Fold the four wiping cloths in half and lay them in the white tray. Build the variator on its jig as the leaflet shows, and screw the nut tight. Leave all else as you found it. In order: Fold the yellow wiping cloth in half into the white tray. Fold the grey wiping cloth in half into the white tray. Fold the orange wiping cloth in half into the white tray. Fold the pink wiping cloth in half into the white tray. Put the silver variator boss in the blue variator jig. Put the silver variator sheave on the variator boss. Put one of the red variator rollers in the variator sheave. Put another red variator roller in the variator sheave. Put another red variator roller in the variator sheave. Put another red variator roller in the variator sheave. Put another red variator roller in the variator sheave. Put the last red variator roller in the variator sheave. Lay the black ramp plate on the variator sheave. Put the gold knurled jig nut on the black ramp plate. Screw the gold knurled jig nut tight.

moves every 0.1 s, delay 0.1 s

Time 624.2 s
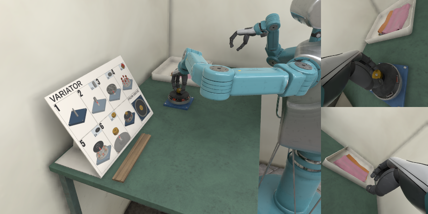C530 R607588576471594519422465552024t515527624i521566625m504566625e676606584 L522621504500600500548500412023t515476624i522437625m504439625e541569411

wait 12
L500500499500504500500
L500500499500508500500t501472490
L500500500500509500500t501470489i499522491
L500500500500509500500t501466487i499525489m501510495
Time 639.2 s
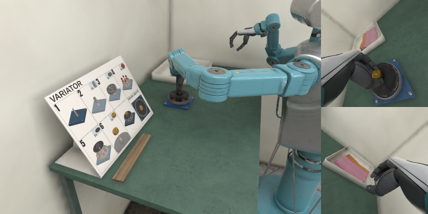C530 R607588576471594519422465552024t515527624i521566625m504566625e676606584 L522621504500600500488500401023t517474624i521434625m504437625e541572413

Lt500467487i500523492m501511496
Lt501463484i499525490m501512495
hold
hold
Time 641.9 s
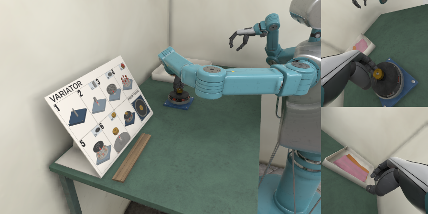C530 R607588576471594519422465552024t515527624i521566625m504566625e675606585 L522621505499600501454501411001t500457617i521437624m505444623e539573421

Lt515488496
Lt515490497i501520492
L498497493t514495500i504517494m500509497
L497493493t514502503i504512496m501507498
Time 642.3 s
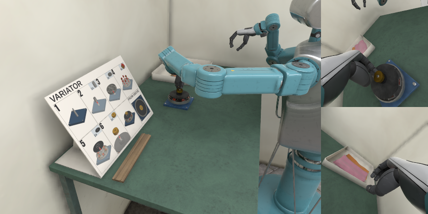C530 R607588576471594519422465552024t515527624i521566625m504566625e675606585 L523620506500600501452501412000t502448615i516442624m504443624e539573422

L498489493t513507505i502508498m500505499
L499486492t512510506i499507498m500504499
L498488493t508511505i499505499m500503499
L498489497t502505503i500503500m501507498
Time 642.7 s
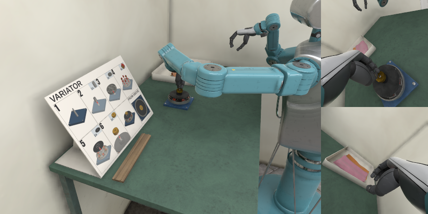C530 R607587576471594519422465552024t515527624i521566625m504566625e675606584 L523617505500600501453501412000t514454620i521445624m504441626e539572421

L500492500t501503501i500501500m500503499
Lt500506503i500496502m500499501
Lt500501502i500501501m500502501
hold
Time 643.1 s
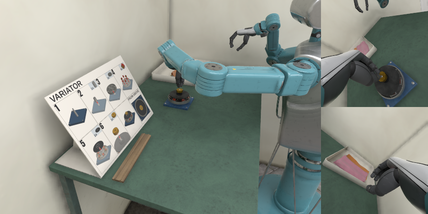C530 R607588576471594519422465552024t515527624i521566625m504566625e675606584 L522614504500600500453500412000t515460623i521446624m504447624e539571421

Rt500498500i500502500m500502500 L500499500t500502500i501500500m500496500
Rt500492500i500508500m500508500 L501492499500498500500t500508500i500490500m500488500
Rt500487500i500513500m500513500 L502483499500495500500t500514500i500484500m500485499
Rt500483500i500517500m500517500 L503479497500492500500t500517500i500481500m500484500
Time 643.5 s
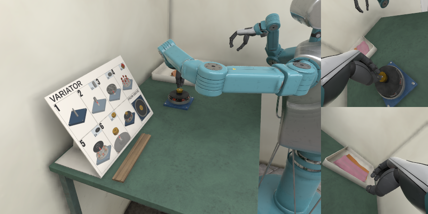C530 R607588576471594519422465552028t515525624i521569625m504569625e675607584 L522612504500600500454500411005t515464624i521444625m504444625e539570421

Rt500482500i500518500m500518500 L504480495500490500500t500519500i500481500m500482500
Rt500481500i500518500m500518500 L506482491500488500500t500519500i500481500m500480501
Rt500482500i500518500m500518500 L508484486500487500500t500519500i500482500m500480500
Rt500483499m500516500 L509485480500485500500t500519500i500482500m500481500
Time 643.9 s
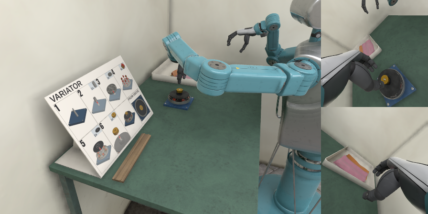C530 R607588576471594519422465552070t515504625i521590625m504590625e675606584 L524604502500600500467500406048t515485624i521421625m504422625e540567416

Ri500508499m500511500 L510486475500483500500t501517500i500485501m500481500
Ri500504499 L512487471500482500500t500516499i500485499m500484500
L513488469500481499500
L513490468500481499500
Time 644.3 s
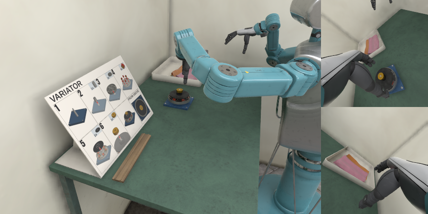C530 R607588576471594519422465552096t515489623i521604625m504606626e675607584 L528598492499600500491500400094t515507624i521399626m504398626e545566402

L513492469500481499500
L513493471500482500500
L513494472499482500500
L513495472499481499500
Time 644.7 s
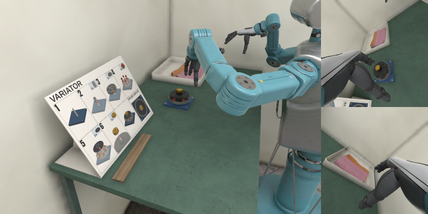C530 R607588576471594519422465552096t515488623i521606624m504606626e675607584 L534594478500600501519501402096t515512623i521396625m504394625e552568388

L514496471500481499500
L514497471500482500500
L513497473500483500500
L512498476499485499500
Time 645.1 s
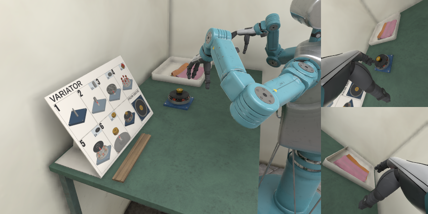C530 R607588576471594519422465552096t515488623i521606624m504606626e675607584 L539592466500600501545501411096t515512623i521396625m504394625e560572378

L510499479499487499500
L509500482499489500500e510508490
L507500485500492500500e508508492
L504500491500496500500e505505495
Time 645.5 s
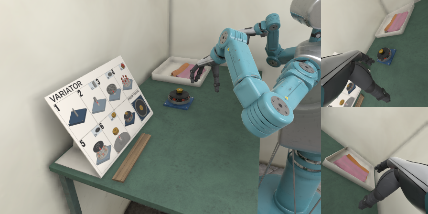C530 R607588576471594519422465552096t515488623i521606624m504606626e675607585 L544592456500600500562500422096t515512623i521396625m504394625e566575372

Le501501499
hold
hold
hold
